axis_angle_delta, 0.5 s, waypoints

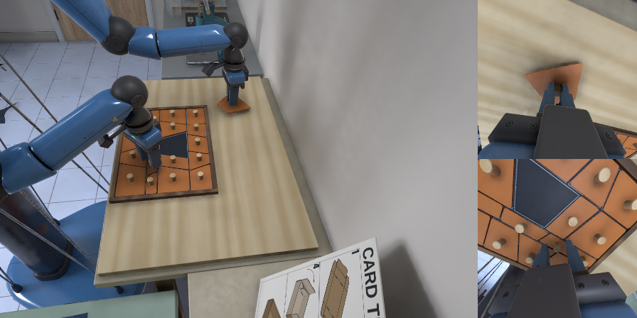R 351 -41 53, 4 4 -100, 68 -74 0, 35. L 607 209 49, 0 0 -100, 14 -99 0, 14. Base. Camera 473 -619 682, 14 66 -74, 99 -14 6

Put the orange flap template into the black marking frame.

right position: 3.2 -7.4 4.2; rotation: 0.14 -0.27 -0.95 13.6
left position: -5.9 -5.3 3.2; rotation: -0.02 0.03 -1.00 9.0; gripper: 0.0
base: 0.0 0.0 0.0
